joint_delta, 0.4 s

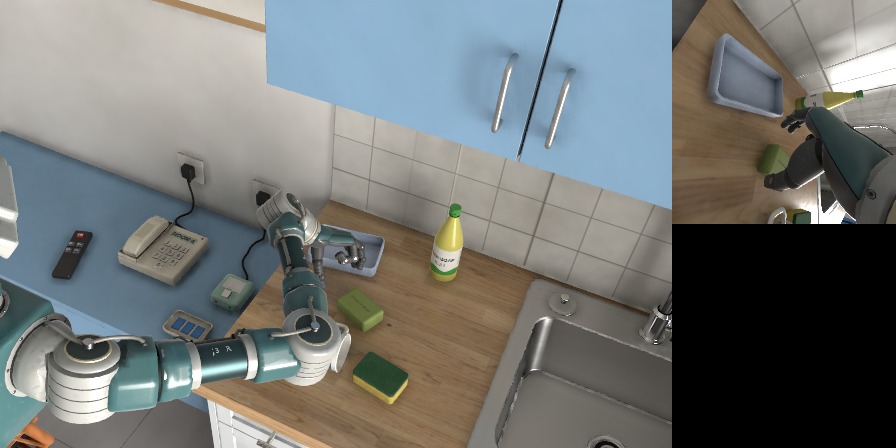R joints 71 43 -73 86 32 -93 53, 637 -298 979, -17 -38 -91, 92 -40 0, 80, tips 15 -1 124, 24 94 125, 6 94 125, -10 40 66, -22 39 59. Torso joints 740. Camera -319 -710 2096, 67 30 -68, 44 -90 4

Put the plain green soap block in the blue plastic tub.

R491529506520503509495500t500500500i500500500m500500500r500500499l500500500
